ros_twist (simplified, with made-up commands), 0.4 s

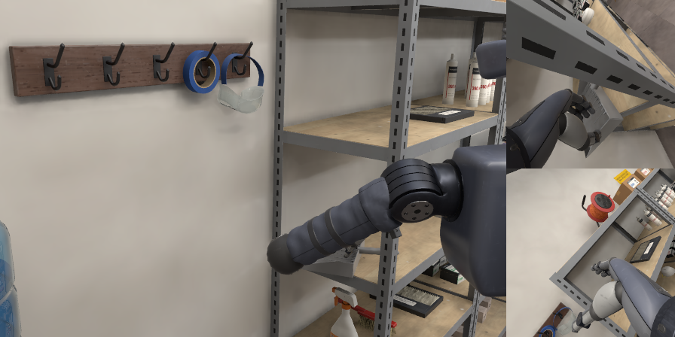R 336 -98 742, 30 95 9, 93 -31 17, 96, tips 15 -12 123, 21 106 124, 4 106 125, -13 107 122, -28 104 102. L 531 216 89, 23 33 -92, -88 48 -4, 33, tips 15 -23 124, 21 -71 126, 4 -71 126, -13 -72 122, -28 -73 109. Camera -882 602 730, 96 -6 -26, -6 -100 1

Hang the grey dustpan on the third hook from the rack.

right_twist: {linear: {x: 0.000, y: 0.000, z: 0.000}, angular: {x: 0.00, y: 0.00, z: 0.00}}
right_gripper: {position: 0.096}
right_thumb: {thumb_x: 0.000, thumb_y: 0.000, thumb_z: 0.000}
right_index: {index_x: 0.000, index_y: 0.000, index_z: 0.000}
right_middle: {middle_x: 0.000, middle_y: 0.000, middle_z: 0.000}
right_ring: {ring_x: 0.000, ring_y: 0.000, ring_z: 0.000}
right_little: {little_x: 0.000, little_y: 0.000, little_z: 0.000}
left_twist: {linear: {x: 0.040, y: -0.011, z: 0.002}, angular: {x: 0.06, y: -0.03, z: -0.28}}
left_gripper: {position: 0.033}
left_thumb: {thumb_x: 0.000, thumb_y: 0.000, thumb_z: 0.000}
left_index: {index_x: 0.000, index_y: 0.000, index_z: 0.000}
left_middle: {middle_x: 0.000, middle_y: 0.000, middle_z: 0.000}
left_ring: {ring_x: 0.000, ring_y: 0.000, ring_z: 0.000}
left_little: {little_x: 0.000, little_y: 0.000, little_z: 0.000}
